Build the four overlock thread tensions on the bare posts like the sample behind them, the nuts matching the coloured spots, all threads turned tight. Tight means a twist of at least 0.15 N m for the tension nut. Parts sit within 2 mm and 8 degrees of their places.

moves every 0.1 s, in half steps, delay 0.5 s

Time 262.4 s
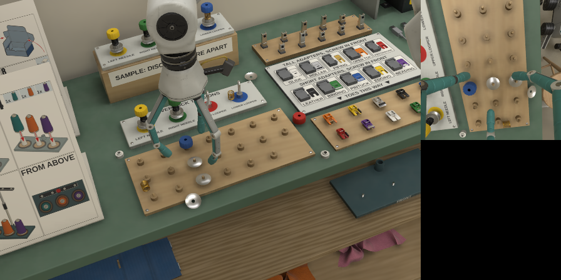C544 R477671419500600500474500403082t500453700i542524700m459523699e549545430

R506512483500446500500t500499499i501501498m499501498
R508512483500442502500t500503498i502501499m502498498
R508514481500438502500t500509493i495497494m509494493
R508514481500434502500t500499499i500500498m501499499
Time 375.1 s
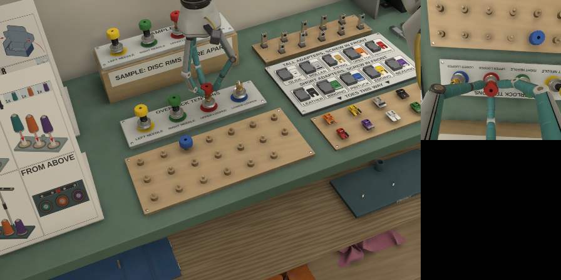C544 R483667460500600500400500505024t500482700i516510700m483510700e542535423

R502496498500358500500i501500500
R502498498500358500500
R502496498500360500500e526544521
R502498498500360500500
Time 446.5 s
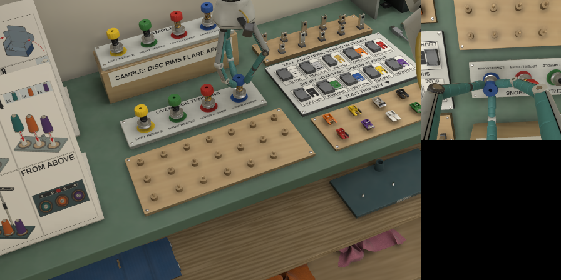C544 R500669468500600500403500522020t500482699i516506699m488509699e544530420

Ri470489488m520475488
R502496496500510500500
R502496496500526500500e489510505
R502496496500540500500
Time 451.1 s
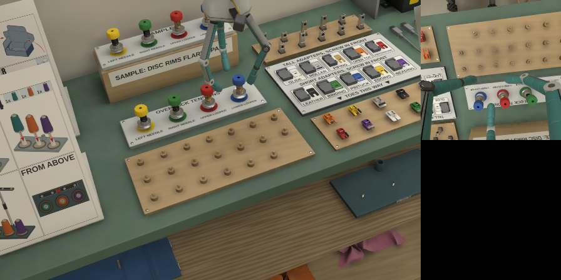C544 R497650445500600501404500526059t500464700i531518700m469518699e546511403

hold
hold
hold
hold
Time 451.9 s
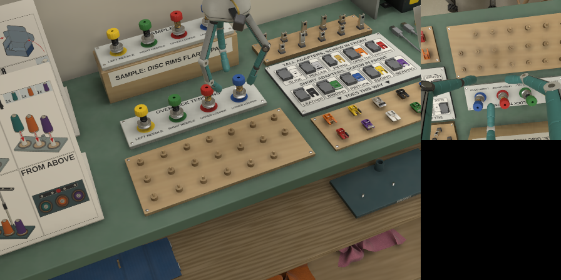C544 R497650445500600500403500526059t500464700i531518700m469518699e546511403

hold
hold
hold
hold
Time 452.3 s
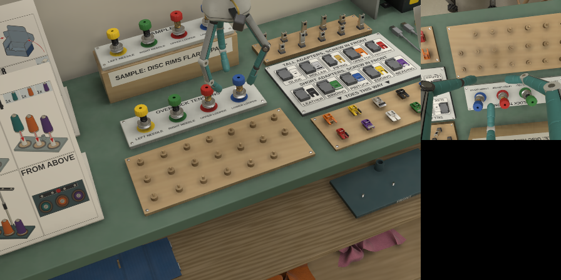C544 R497650445500600500403500526059t500464700i531518700m469518699e546511403

done
